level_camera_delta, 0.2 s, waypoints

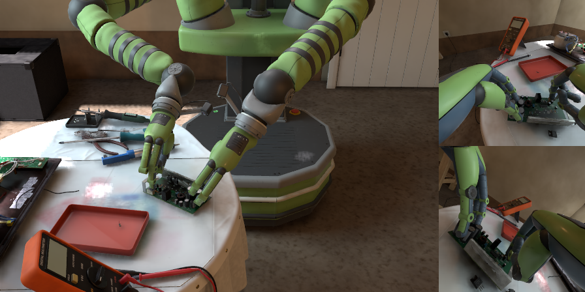R -150 575 790, -18 89 -41, -20 -44 -87, 0, tips 22 48 91, 15 42 144, 7 34 81. L -48 567 762, -48 87 14, 27 -1 96, 27, tips 15 -19 148, 24 -58 145, 7 -64 142. Camera 604, -1 52 85, 100 2 0

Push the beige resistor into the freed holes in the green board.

R501501498500500500500t500500500i500499499m500500499 L500502500500500500485t502473499i496520492m500505499
